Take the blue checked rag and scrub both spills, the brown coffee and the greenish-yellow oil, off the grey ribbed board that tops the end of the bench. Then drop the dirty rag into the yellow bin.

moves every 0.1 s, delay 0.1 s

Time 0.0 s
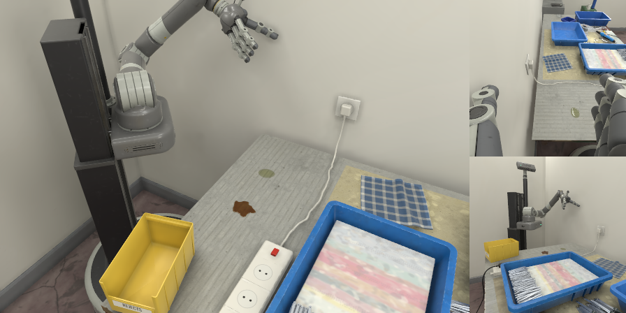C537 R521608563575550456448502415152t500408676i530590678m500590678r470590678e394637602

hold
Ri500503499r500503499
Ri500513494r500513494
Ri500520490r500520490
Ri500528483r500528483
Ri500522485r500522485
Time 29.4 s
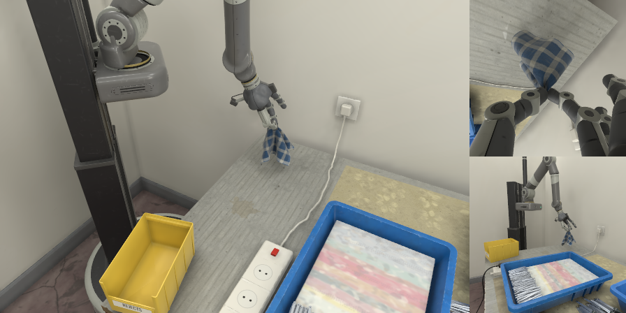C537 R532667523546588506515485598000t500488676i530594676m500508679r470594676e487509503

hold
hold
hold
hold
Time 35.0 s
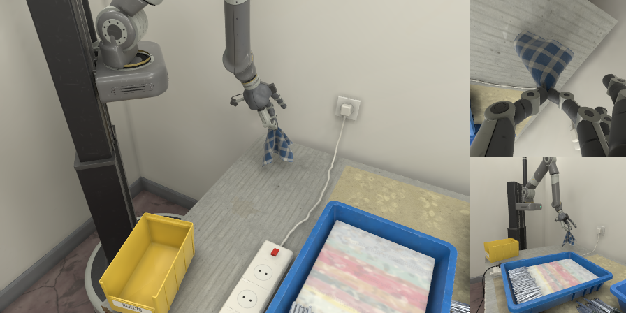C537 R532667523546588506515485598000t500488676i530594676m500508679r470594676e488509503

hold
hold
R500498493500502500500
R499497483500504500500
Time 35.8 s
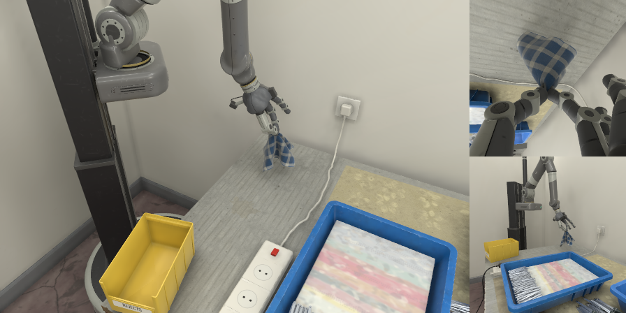C537 R531663504548588499530485594000t500488676i530594676m500508679r470594676e483505495

R492488449499511500500
R490488449499511500500e480489480
R487487449499512500500e479489483
R486486451498511500500e478489486
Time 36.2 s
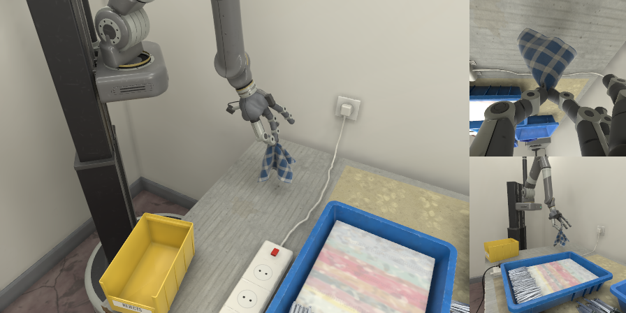C537 R527657482547588490546486588000t500488676i530594676m500508679r470594676e474500486

R484487452498511501500
R482486452498512501500
R480486453498512500500
R478486454499511500500
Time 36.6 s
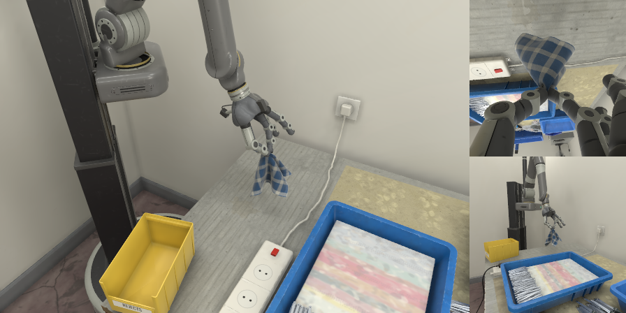C537 R519651460544588480560488579000t500488676i530594676m500508679r470594676e464495481

R476486455499512500500
R473486455499513501500
R471486457499513501500
R469487459500513500500
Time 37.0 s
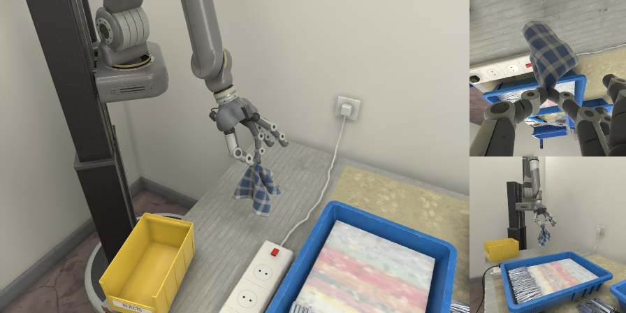C537 R509646443539588473572489569000t500488676i530594676m500508679r470594676e456492479

R466488461500513501500
R464489463500513501500
R462490466500514501500
R459491467501514501500
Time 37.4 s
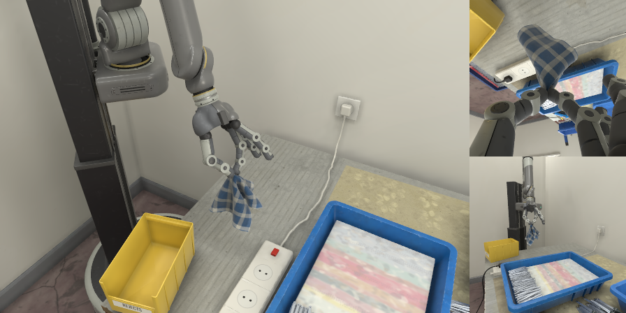C537 R493641425533588466584489553000t500488676i530594676m500508679r470594676e446489477

R457493470501514502500
R454496472501514502500
R453499476501514501500
R452502478501514501500
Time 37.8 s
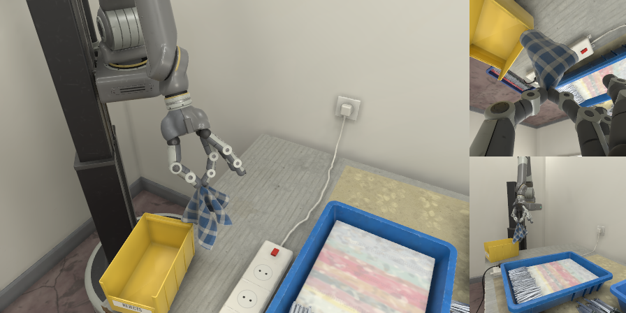C537 R474638412523589462594490534000t500488676i530594676m500508679r470594676e438487476

R451508481501514501500e487503485
R453515483500514500500
R459526485499512500500
R467537489499509501500
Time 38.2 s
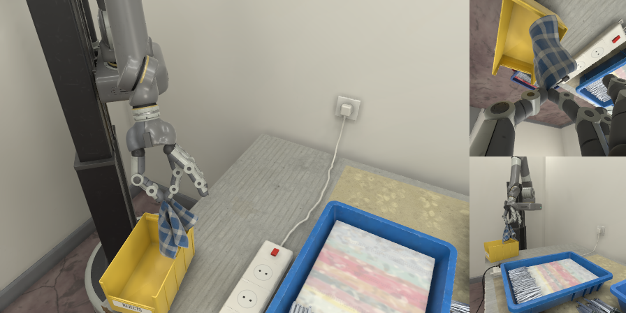C537 R450645403514590458599490512000t500488676i530594676m500508679r470594676e431490464

R479544492499506501500
R488547496498504500500
R494543499497502500500
R499534500e508532467
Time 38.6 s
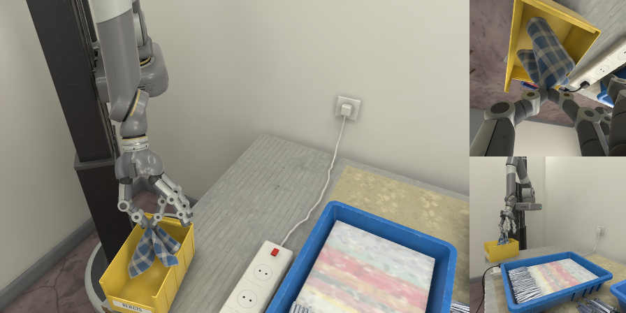C537 R443663401511589456599490505000t500488676i530594676m500508679r470594676e435501448

R501523501e503523478
R500514501499500499500e503514488
R500506501e502507495
Re501502499
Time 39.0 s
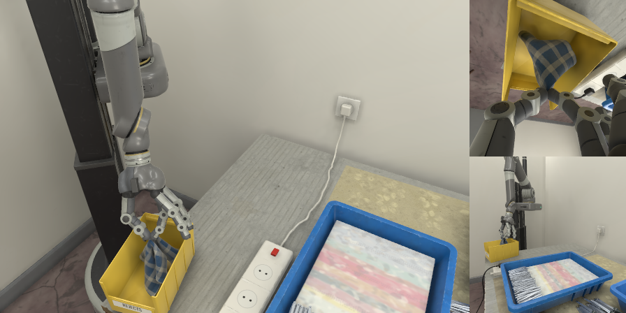C537 R443672401512588454599489505000t500488676i530594676m500508679r470594676e437512438

hold
hold
hold
hold
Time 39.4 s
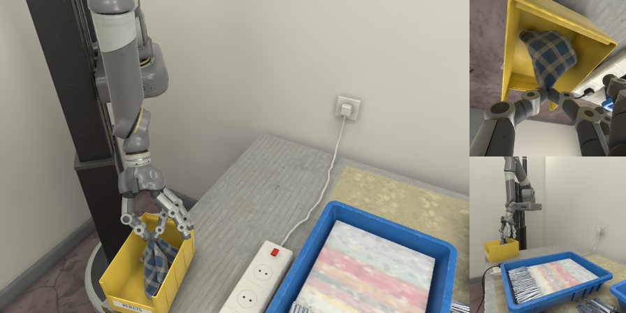C537 R443672401512588454599489505000t500488676i530594676m500508679r470594676e437512438

hold
hold
hold
hold
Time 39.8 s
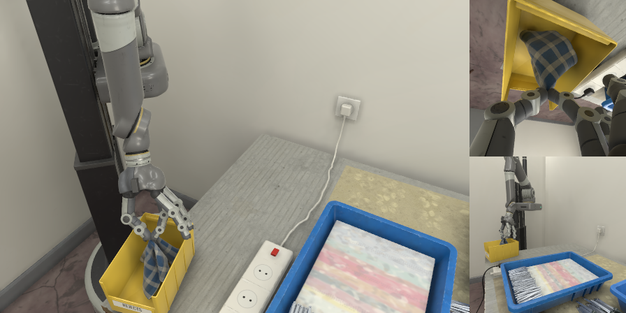C537 R443672401512588454599489505000t500488676i530594676m500508679r470594676e437512438

hold
hold
hold
hold
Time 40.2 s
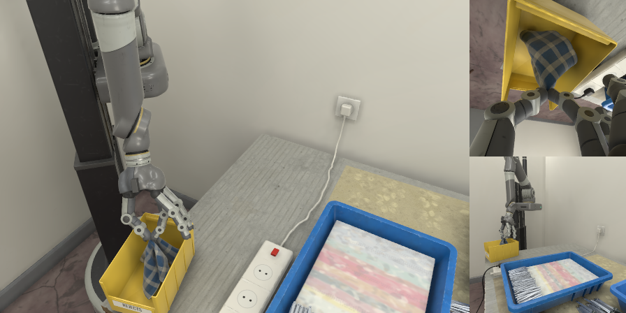C537 R444672401512588454599489505000t500488676i530594676m500508679r470594676e437512438

hold
Rt500525486i500503499m500459472r500503499
Rt500505495i500513493m500484488r500513493
Rt500479500i500517491m500519498r500517491
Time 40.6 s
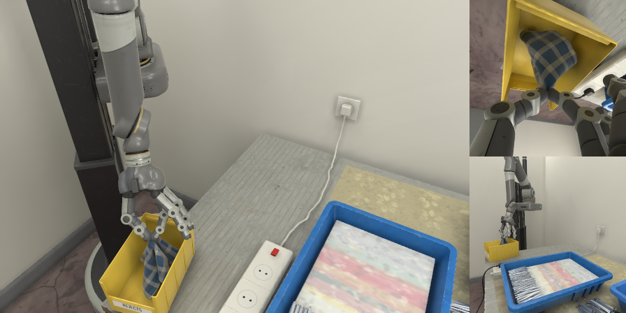C537 R444672401512588454599489505000t500488676i530596676m500508679r470596676e437512438

Rt500468500i500522487m500534499r500522487
Rt500472502i500519487m500538502r500519487
Rt500480500i500514489m500523501r500514489
Ri500507494r500507494
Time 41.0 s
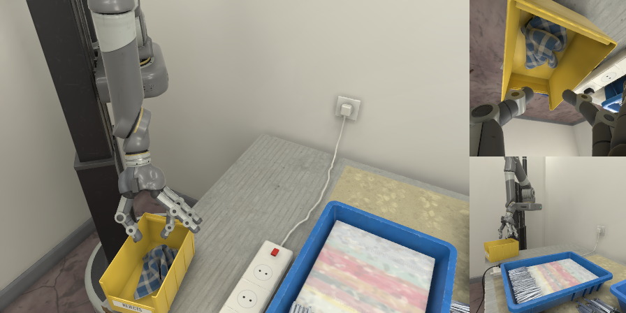C537 R444672401512588454599489505053t500462676i530620661m500538678r470620661e437512438

hold
Rt500498500i500502498
hold
hold
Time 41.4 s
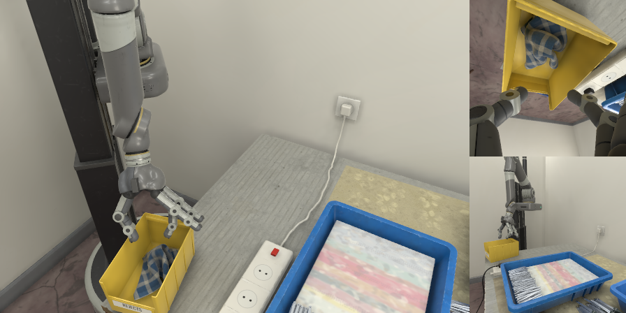C537 R444672401512588454599489505063t500456676i530623658m500543678r470623658e437512438

hold
hold
hold
hold
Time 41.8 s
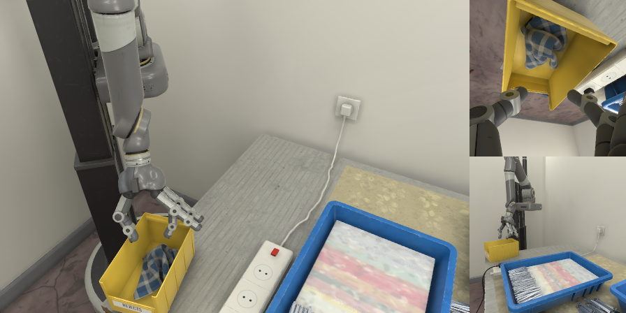C537 R444672401512588454599489505064t500455676i530623659m500543678r470624658e437512438

hold
hold
hold
R500497500
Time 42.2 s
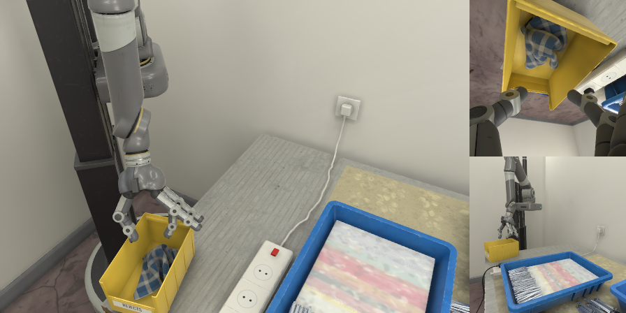C537 R443672401512588454599489505064t500455676i530623659m500543678r470624658e437512438

R500491499
R501482498
R502471495499500501500
R502463491
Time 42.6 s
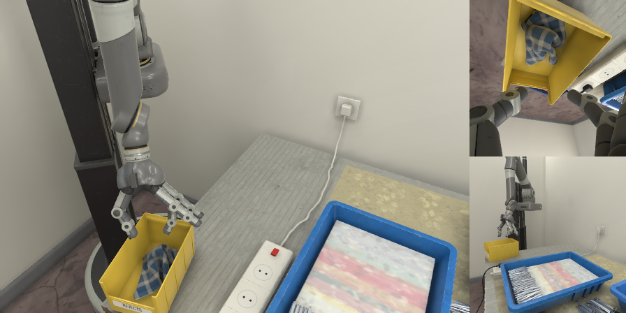C537 R444666400512588454599490505064t500455676i530623659m500543678r470624658e437508441

R503461486
R503464483
R504470482
R504478485
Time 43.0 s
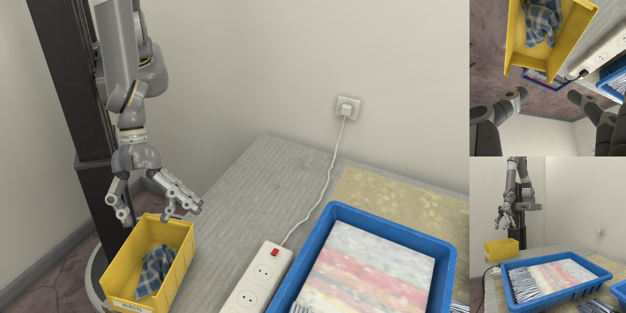C537 R445650394511588453599490505064t500455676i530623659m500543678r470624658e434496455

R503486490
R501493494
R500497497499500500500
hold
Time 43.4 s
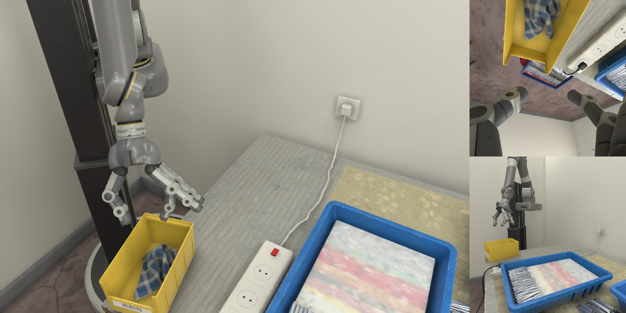C537 R446644390511588454599490505064t500455676i530623659m500543678r470624658e432493460

hold
hold
hold
hold
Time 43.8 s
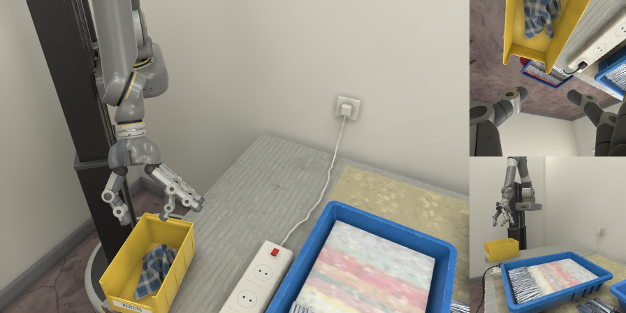C537 R446644390511588453599490505064t500455676i530623659m500543678r470624658e432493460

hold
hold
hold
hold
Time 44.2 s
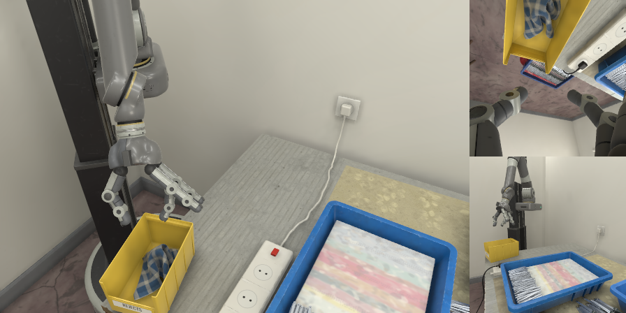C537 R446645390511588453599490505064t500455676i530623659m500543678r470624658e432493460

hold
hold
hold
hold
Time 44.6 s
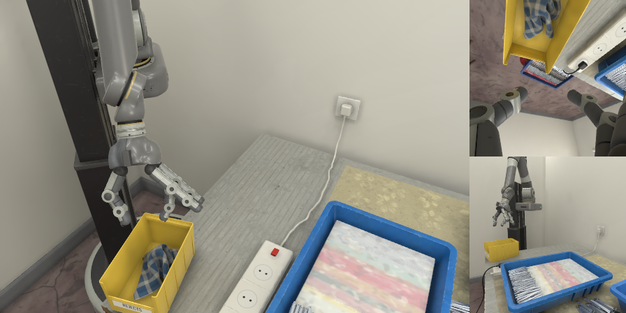C537 R446645390511588453599490505064t500455676i530623659m500543678r470624658e432493460

hold
hold
hold
hold
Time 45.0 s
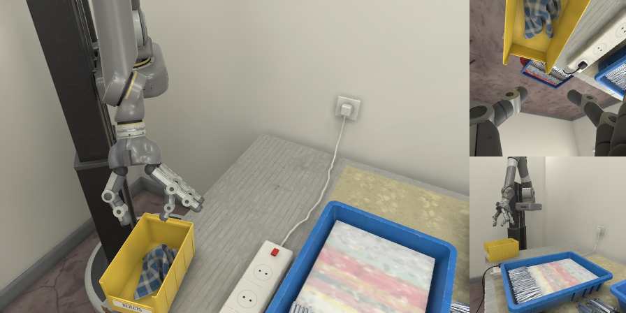C537 R446645390511588453599490505064t500455676i530623659m500543678r470624658e432493460

done
